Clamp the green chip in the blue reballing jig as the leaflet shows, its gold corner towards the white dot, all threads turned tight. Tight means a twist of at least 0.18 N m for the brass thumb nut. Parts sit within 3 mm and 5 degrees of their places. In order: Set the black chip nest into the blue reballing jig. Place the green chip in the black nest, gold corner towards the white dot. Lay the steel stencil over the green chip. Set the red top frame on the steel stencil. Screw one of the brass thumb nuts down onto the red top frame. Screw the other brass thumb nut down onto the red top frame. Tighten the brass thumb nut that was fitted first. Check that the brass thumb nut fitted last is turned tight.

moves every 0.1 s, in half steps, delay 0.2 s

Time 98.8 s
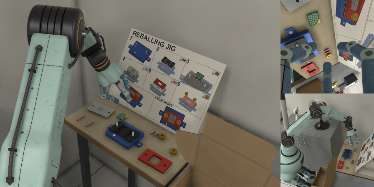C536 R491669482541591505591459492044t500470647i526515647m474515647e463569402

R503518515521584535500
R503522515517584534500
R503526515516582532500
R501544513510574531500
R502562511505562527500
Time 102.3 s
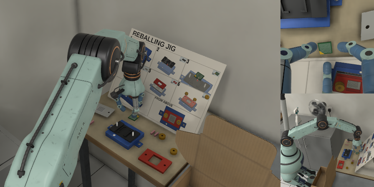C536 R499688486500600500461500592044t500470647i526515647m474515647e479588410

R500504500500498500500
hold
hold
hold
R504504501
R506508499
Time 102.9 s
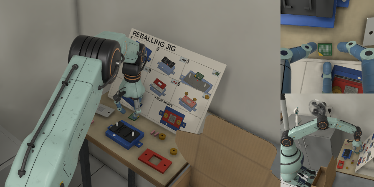C536 R499690486500600499458501591044t500470647i526515647m474515647e480589410

R508508500502500500500
R506508501
R500500500
R500498500m496501501
hold
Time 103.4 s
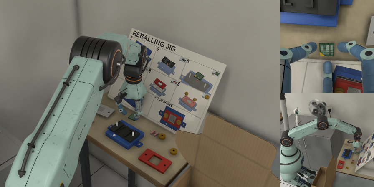C536 R500691486500600501458500591043t500470647i526515647m476514646e480589410

hold
Rm496501501
hold
R502502500
R504498501m496501500
R504494501m495501500
R502488502
R500482502
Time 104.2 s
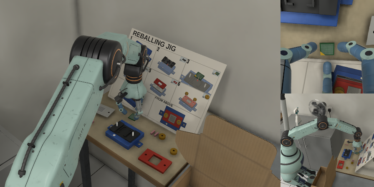C536 R500690486500600500458500591044t500470647i526515647m474515646e480589410

R500478500
R500478500m502500500
R500486500
R500494500m503499500
hold
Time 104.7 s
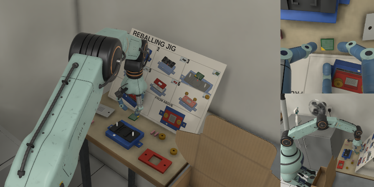C536 R500685486500600500458500591045t500470647i526515647m472516647e480587409

hold
R498508500500498500500
R498518502
R500522502
R500522500
R500514500
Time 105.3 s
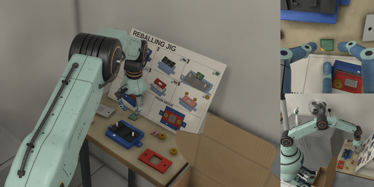C536 R500687487500600500457500590044t500470647i526515647m474515647e480588410

hold
hold
hold
R500502500
R500506500
R500510500
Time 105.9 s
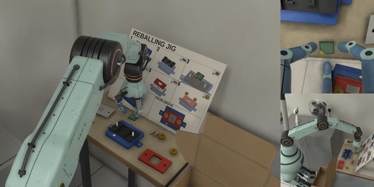C536 R500690487500600500457500590044t500470647i526515647m474515647e480590410

R502512500m499501500
R500500500
hold
Rm496502501
hold
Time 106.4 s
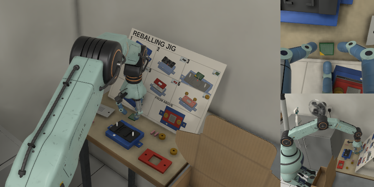C536 R500691487500600500457500590043t500470647i526515647m476514646e480590410

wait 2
R502500500
R502498500m496501501
R502494500
R502484500m496501501
R500478500
R498478500m501500500
R498480500
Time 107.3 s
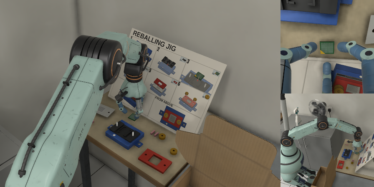C536 R500688487500600500457500590046t500470647i526515647m472516647e480588410

R500488500m502499499
hold
hold
R500500502500506500500
R500500502500518500500
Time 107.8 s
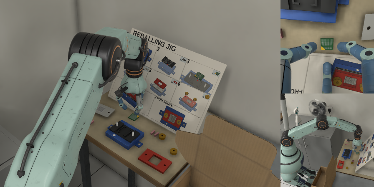C536 R500685486500600500457500590044t500470647i526515647m474515647e480587409

R502500502500544500500
R504500503500568498500
R504500503500588498500
R501504504500598500500
R501514504500588500500
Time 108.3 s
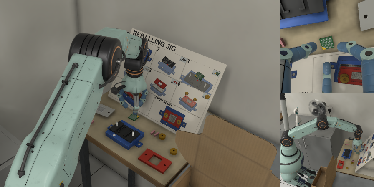C536 R501685487501600500496500600044t500470647i526515647m474515646e480588409

R504524503502568500500
R502522502502542500500
R500514500500518500500
R500508500
hold
